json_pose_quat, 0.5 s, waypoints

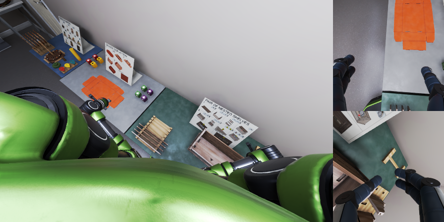R 263 -546 237, 27 -57 -78, 43 -65 63, 24, tips 0 -21 146, 12 20 147, -12 20 147. L 343 542 314, 14 53 -84, 90 -42 -11, 126, tips 0 72 146, 12 -70 146, -12 -71 147. Base. Camera 91 14 1021, 41 9 -91, 21 -98 0
{"right": {"position": [0.263, -0.546, 0.237], "rotation": [0.329, 0.907, 0.257, 0.057], "gripper": 0.024, "thumb": [0.000, -0.021, 0.146], "index": [0.012, 0.020, 0.147], "middle": [-0.012, 0.020, 0.147]}, "left": {"position": [0.343, 0.542, 0.314], "rotation": [0.195, -0.817, -0.501, -0.207], "gripper": 0.126, "thumb": [0.000, 0.072, 0.146], "index": [0.012, -0.070, 0.146], "middle": [-0.012, -0.071, 0.147]}, "base": [0.000, 0.000, 0.000]}

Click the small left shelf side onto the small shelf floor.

{"right": {"position": [0.091, -0.665, 0.211], "rotation": [0.184, 0.857, 0.478, 0.052]}, "left": {"rotation": [0.196, -0.817, -0.501, -0.208], "index": [0.012, -0.071, 0.146], "middle": [-0.012, -0.072, 0.147]}}
